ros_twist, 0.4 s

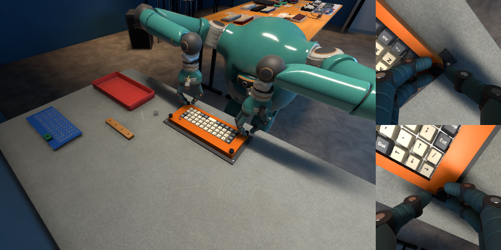R 403 -134 47, 0 -1 -100, 57 -82 1, 16, tips 0 -17 145, 12 15 147, -12 16 146. L 400 139 46, 0 0 -100, -70 72 0, 16, tips 0 17 145, 12 -16 147, -12 -16 147. Base. Camera 887 257 501, -56 -46 -69, -64 76 1

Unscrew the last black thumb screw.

right_twist: {linear: {x: 0.003, y: 0.000, z: -0.003}, angular: {x: 0.01, y: 0.00, z: -0.85}}
right_gripper: {position: 0.016}
right_thumb: {thumb_x: 0.000, thumb_y: 0.000, thumb_z: 0.000}
right_index: {index_x: 0.000, index_y: 0.000, index_z: 0.000}
right_middle: {middle_x: 0.000, middle_y: 0.000, middle_z: 0.000}
left_twist: {linear: {x: 0.002, y: 0.003, z: -0.005}, angular: {x: -0.01, y: 0.00, z: -0.86}}
left_gripper: {position: 0.016}
left_thumb: {thumb_x: 0.000, thumb_y: 0.000, thumb_z: 0.000}
left_index: {index_x: 0.000, index_y: 0.000, index_z: 0.000}
left_middle: {middle_x: 0.000, middle_y: 0.000, middle_z: 0.000}
cmd_vel: {linear: {x: 0.000, y: 0.000}, angular: {z: 0.000}}
